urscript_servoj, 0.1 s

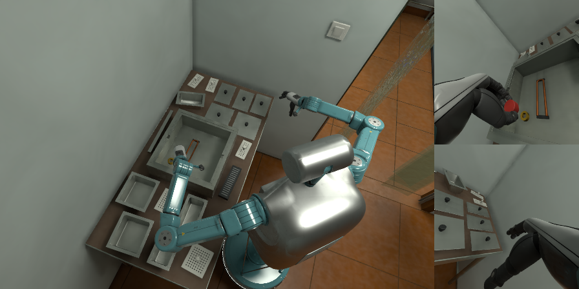R joints 75 64 -78 104 42 -51 54, 582 -332 211, 21 0 -98, 98 0 21, 96, tips 15 -12 123, 21 106 124, 4 106 125. L joints 18 66 -15 122 45 -59 32, 490 338 208, 20 -3 -98, -97 14 -20, 22, tips 16 -27 124, 21 -66 125, 4 -63 125. Torso joints 335. Base. Camera -138 518 1426, 44 -27 -86, -41 -91 7
servoj([1.3152, 1.1197, -1.3567, 1.8121, 0.7360, -0.8878, 0.9392]) # right
rq_move(0) # right
set_thumb([0.015, -0.012, 0.123]) # right
set_index([0.021, 0.106, 0.124]) # right
set_middle([0.004, 0.106, 0.125]) # right
servoj([0.3216, 1.1468, -0.2592, 2.1336, 0.7796, -1.0232, 0.5649]) # left
rq_move(196) # left
set_thumb([0.016, -0.027, 0.124]) # left
set_index([0.021, -0.066, 0.125]) # left
set_middle([0.004, -0.063, 0.125]) # left
set_torso([0.335])
set_base([0.000, 0.000, 0.0000])

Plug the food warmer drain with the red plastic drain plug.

servoj([1.3155, 1.1179, -1.3570, 1.8101, 0.7362, -0.8881, 0.9386]) # right
servoj([0.3617, 1.1293, -0.2929, 2.0796, 0.8134, -1.0077, 0.4971]) # left
rq_move(235) # left
set_thumb([0.017, -0.042, 0.120]) # left
set_index([0.020, -0.055, 0.122]) # left
set_middle([0.004, -0.059, 0.123]) # left
set_base([0.000, 0.000, -0.0002])
